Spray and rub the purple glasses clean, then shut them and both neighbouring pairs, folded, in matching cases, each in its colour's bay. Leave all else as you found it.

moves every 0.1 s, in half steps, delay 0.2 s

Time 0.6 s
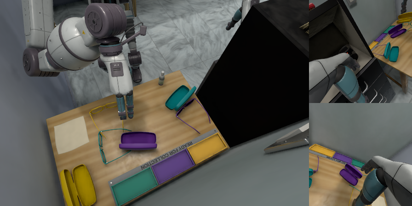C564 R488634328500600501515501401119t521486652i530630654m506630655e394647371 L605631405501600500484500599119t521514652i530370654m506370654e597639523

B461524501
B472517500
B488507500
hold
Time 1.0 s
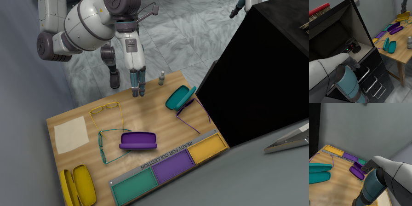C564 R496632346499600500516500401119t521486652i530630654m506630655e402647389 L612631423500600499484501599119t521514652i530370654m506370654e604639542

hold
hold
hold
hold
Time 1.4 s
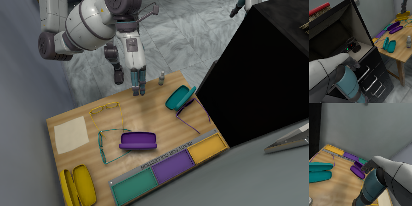C564 R495633344500600501516501401119t521486652i530630654m506630655e402647389 L612631421501600500484500599119t521514652i530370654m506370654e604639541

hold
hold
hold
hold
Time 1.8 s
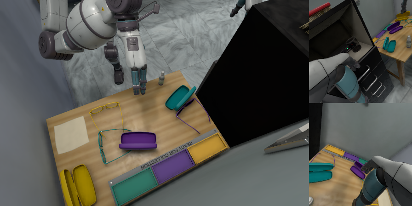C564 R495633345500600501516501401119t521486652i530630654m506630655e402647389 L612631422500600500484500599119t521514652i530370654m506370654e604639542

hold
R500496500 L500498500
R500488500e508496507 L500488500e500490500
R500474500e512486511 L500474500e500478500
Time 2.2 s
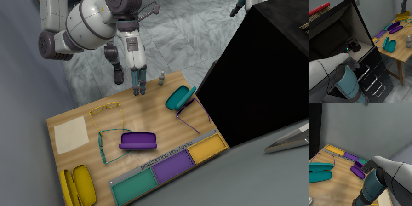C564 R495633345500600501516501401119t521486652i530630654m506630655e402647389 L612630422500600500484500599119t521514652i530370654m506370654e604639542

R500460500e512472511 L500462500e500466500
R500452500497500500500e512464511 L500454500e502460499
R500442500e517460512 L500444500497500500500e505454496
R500444500e517460512 L500444500e505454496
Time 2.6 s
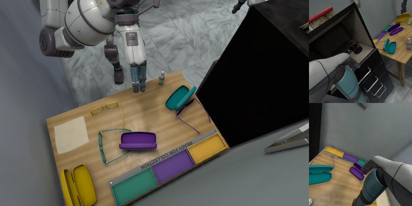C564 R495624345500600500516500401119t521486652i530630654m506630655e405642391 L612623422500600499484501599119t521514652i530370654m506370654e604633541

R500450500e514460512 L500452500e503458497
R500454500e510460512 L500456500e500460497
R500458500e507460515 L500460500e499460498
R500456500e505458516 L500456500e500458500
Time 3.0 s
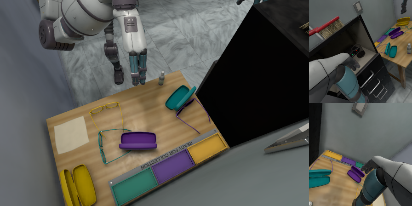C564 R495613345500600500516500401119t521486652i530630654m506630655e408633393 L612612422501600498484502599119t521514652i530370654m506370654e605623541

R500456500e507458518 L500456500e500458500
R500452500497500500500e505454519 L500454500e500458500
R500456500e504454520 L500458500499500498500e498458501
R500458500e502454522 L500458500e497460503
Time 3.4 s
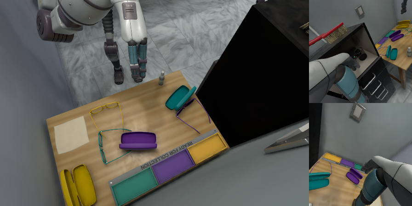C564 R496603345500600499516499401119t521486652i530630654m506630655e409624397 L612602422500600498484502599119t521514652i530370654m506370654e605614540

R500460500e503454523 L498460501e498460501
R500458500e504454525 L500460500e498458501
R500462500e505456529 L500462500e501458502
R500468503e506458533 L500464500501500502500e501460502
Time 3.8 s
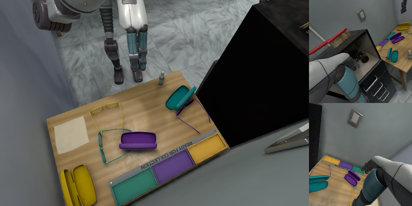C564 R495593345500600498516498401119t521486652i530630654m506630655e410614402 L612592422501600497484503599119t521514652i530370654m506370654e605605541

R501480502503500500500e506462539 L498474501e498462504
R500496500e504474540 L501488502503500500500e497472505
R499510498503500500500e508496529 L500502500503500500500e498486504
R498514501 L500508500
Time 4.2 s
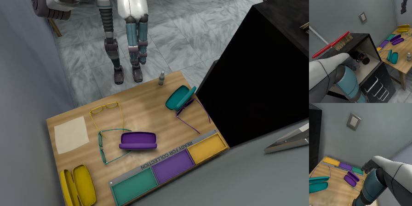C564 R496589345500600500516500401119t521486652i530630654m506630655e411606409 L612587422500600499484501599119t521514652i530370654m506370654e605598541

R500506500
hold
hold
R488514504497498500500e469502499 L477508493
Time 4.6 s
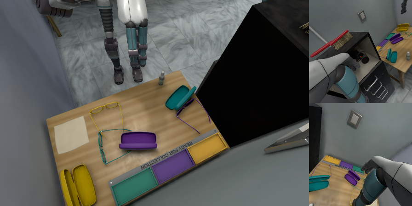C564 R495591345500600501516501401119t521486652i530630654m506630655e412607411 L612588422500600500484500599119t521514652i530370654m506370654e604597542

R477532506494496499500e430504500 L449522482497502500500
R458556508492492499500e402516512 L421534472496504498500
R446570510489488496500e397534534 L403542465494504499500
R442580511488486494500e397546554 L393546463494504499500
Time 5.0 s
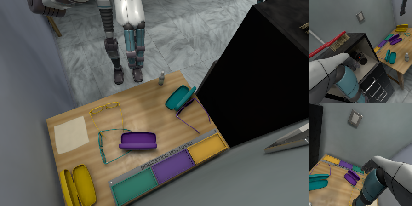C564 R491597346500600497519497402119t521486652i530630654m506630655e400609412 L603593419501600498485502599119t521514652i530370654m506370654e603600541

R442580514488486494500 L393546463494504499500
R443578512487486497500 L396546463492504499500
R448578511489488496500 L396550463493504501500
R458562508492490496500 L396550463493504501500e465546466
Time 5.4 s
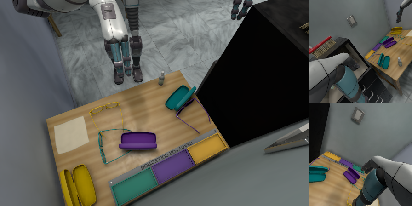C564 R479615348503599488529488405119t521486652i530630654m506630655e379618425 L580603410502600494488506599119t521514652i530370654m506370654e599605537

R469542507493494498500 L396548463493504501500
R484520503 L395550462493504501500
L395550462493504501500
L396550463493506501500
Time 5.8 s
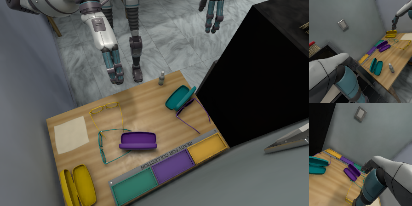C564 R472625350505598483533482407119t521486652i530630654m506630655e368622434 L555615401501599489490511599119t521514652i530370654m506370654e592615529

L396548463493506501500
L396548463494504499500
L400548465494504499500
L418538471494504499500
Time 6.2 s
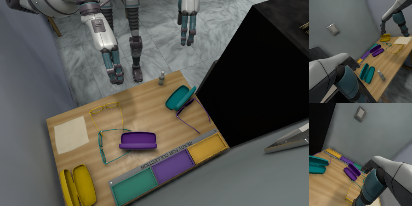C564 R473625349505598483533482407119t521486652i530630654m506630655e368622434 L536625394501599486493515599119t521514652i530370654m506370654e579626520

L440526479
L468514489
L490506498498500501500
hold
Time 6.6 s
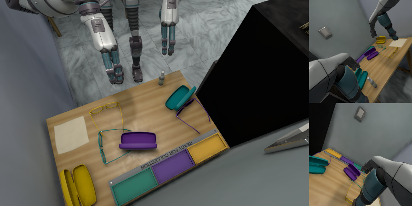C564 R472625349506598483533482407119t521486652i530630654m506630655e368622433 L522631389502599483495517598119t521514652i530370654m506370654e570633514

hold
R500500500
hold
B501500500
B508504499
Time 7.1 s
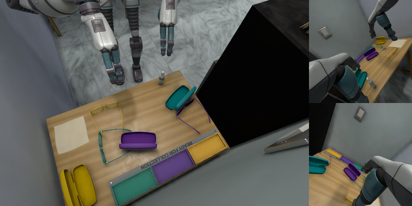C564 R472625349506598483533482407119t521486652i530630654m506630655e368622434 L522631389501598483495517598119t521514652i530370654m506370654e570633515

B520510497
B534516494
B545522492
B552525491
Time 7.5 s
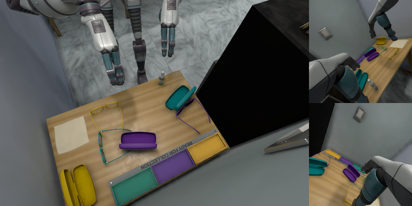C564 R475624344506598483532482407119t521486652i530630654m506630655e372622428 L525630383502598482496518598119t521514652i530370654m506370654e575633507

B553526492
B549524492
B542520493
B531515495
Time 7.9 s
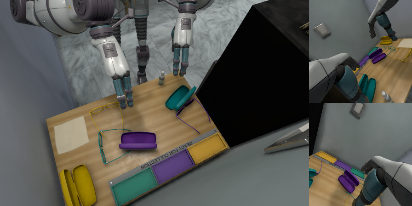C564 R486625321505599483530483406119t521486652i530630654m506630655e384622410 L537631359501599483498517599119t521514652i530370654m506370654e588633484

B517508497
hold
hold
hold
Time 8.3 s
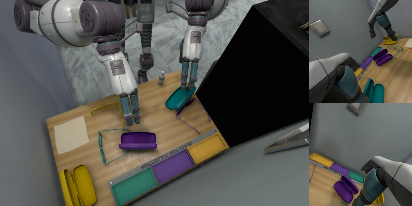C564 R489625313505599484529483406119t521486652i530630654m506630655e388622402 L541632350500599483499517599119t521514652i530370654m506370654e594633474

hold
hold
hold
hold
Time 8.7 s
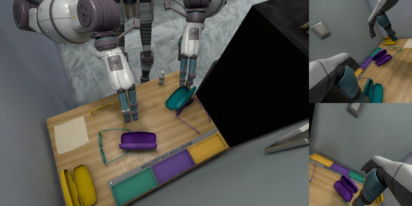C564 R489625314505598483529482406119t521486652i530630654m506630655e388622403 L540631351501598483499517598119t521514652i530370654m506370654e593633475

hold
hold
hold
hold
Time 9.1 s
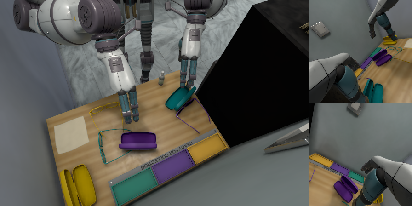C564 R489624314505598483529482406119t521486652i530630654m506630655e388622402 L540631351501598483499517598119t521514652i530370654m506370654e593633475

hold
Li502500500m501500500
Li503500500m502500500
Li503500500m503500500
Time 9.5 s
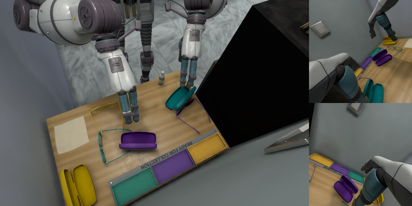C564 R489625314505598483529482406119t521486652i530630654m506630655e388622402 L540631351501598483499517598119t521514652i530371654m506370654e593633475

hold
hold
hold
hold
R489490486 L505514493503488500500t500499500i500504501m500502500
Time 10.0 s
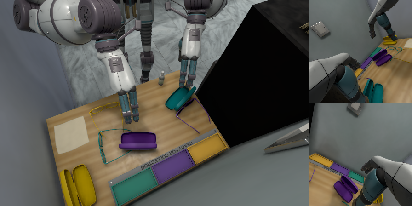C564 R489625314505598483529482406119t521486652i530630654m506630655e388622402 L540631351501598483499517598119t521514652i533371654m509370654e593633475

R475478469 L514528486505474503500t500495501i500508501m500505500
R461466449 L518542478508460504500t500492501i500510500m500508500
R454462440 L523552474510448502500t500490501i500510500m500510500
R458464444 L523556471510444502500t500490500i500509500m500511500
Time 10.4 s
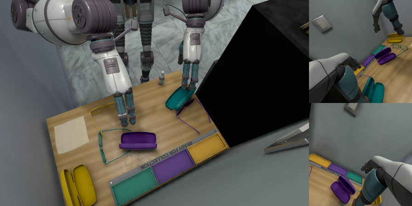C564 R483619306505598483529482406119t521486652i530630654m506630655e386619400 L544638348501599487477512597107t522507653i533381655m509377654e586637474

R470474463 L526554471511444504500t500490500i500510500m500511500
R485486481 L529554472511444504500t500490500i500510500m500510500
R496494495 L529552472510444502500t500490500i501510500m500510500e432516457
L522546477508454501500t500489500i501510500m500510500
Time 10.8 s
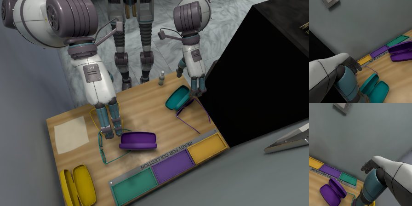C564 R478615299505598483529483406119t521486652i530630654m506630655e384614396 L550650343500600496440503580081t522494653i533394655m509391654e569643467

L516532482506468501500t500489500i500511500m500511500
L508518491504482499500t500489500i500511500m500511500
Lt500490500i500505500m500511500
Lt500492500i500505500m500505500
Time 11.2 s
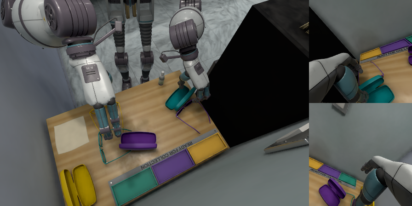C564 R478615299505598483529483406119t521486652i530630654m506630655e384614396 L552656340499600500425499566056t522482653i534406655m509403655e560645461

L500500500t500498500m500504500
Lt500497500i500502500
Lt500496499i500503499m500503499
L500502500t500499500i500502500m500501500
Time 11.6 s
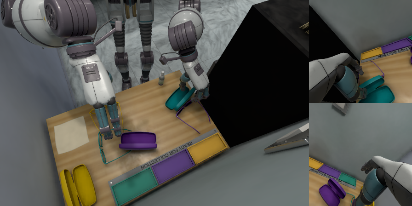C564 R478615299505598483529482406119t521486652i530630654m506630655e384614396 L552656340500600500425500566044t522475653i534411655m509410654e560645461

L503518500t500498500i500504500m500504500
L506534501t500497500i500504500
L504540502t500496500i500505500m500505500
L500536500t500496500i500504500m500504500
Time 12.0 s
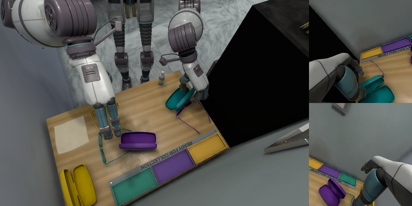C564 R478615299505598483529482406119t521486652i530630654m506630655e384614396 L553659340500600500425500566037t522472653i534415654m509414654e560645463

L500522500t500497500i500504500m500504500
L500508500497500500500t500496500i500504500m500504500
Li500504500m500504500
Lt499496500i500504500m500504500
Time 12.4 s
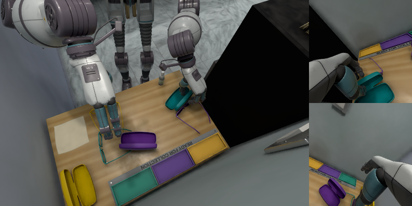C564 R478615299505598483529482406119t521486652i530630654m506630655e384614396 L553664340500600500425500566027t522467653i534420654m509419654e559645465

Lt499496500i500505500m500505500
Lt500496500i500505500m500505500
Lt500496500i500505500m500505500
Lt500501500i499500500m500505500
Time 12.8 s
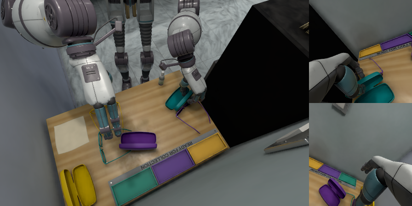C564 R478615299505598483529482406119t521486652i530630654m506630655e384614396 L553664340500600499425500566016t521463653i534426655m509426654e559645465

Lt500498500i500501500m500501500
Lt501489497i499505498m500503498
Lt502480494i499510497m500507496
Lt502476492i498512496m499510495
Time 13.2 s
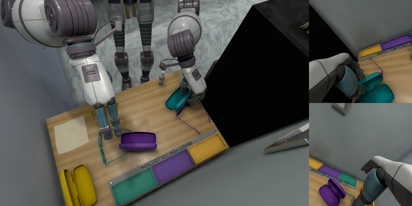C564 R478615299505598483529482406119t521486652i530630654m506630655e384614396 L553664340500600499425500566014t521462653i534427655m509427654e559645465

hold
Lt502484495i498510496m499509496
L500496500i498510496m500509496
L500478500
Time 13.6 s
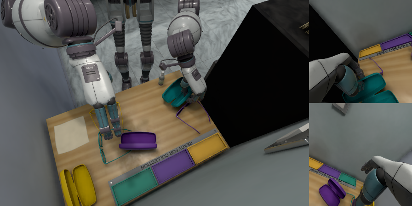C564 R478615299505598483529482406119t521486652i530630654m506630655e384614396 L553664340500600499425501566003t522454651i533431654m508430653e559645465

L495460497
L472458487500506500500e496496467
L443470474502510499500e487496459
L420490464503514500500e480496452
